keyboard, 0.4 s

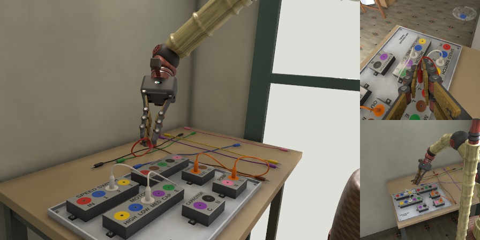R -62 179 604, -7 68 -73, -99 1 11, 9. Camera 316, 1 22 98, 100 -6 0

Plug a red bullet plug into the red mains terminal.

> a11 f42 w3 k4 q9 x9
